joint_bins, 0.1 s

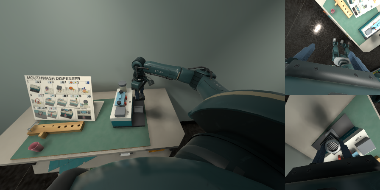R joints 67 53 -67 93 -103 95 9, 489 -301 201, 0 0 -100, -47 88 0, 46. L joints -16 147 43 76 142 -110 26, 392 278 620, 0 0 -100, 0 -100 0, 110. Torso joints 483. Base. Head -35 42. Camera 98 -48 618, 61 -43 -67, -57 -82 0

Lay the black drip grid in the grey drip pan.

123 124 125 121 123 120 130 83 128 128 128 128 128 128 128 255 128 128 128 128 128 128
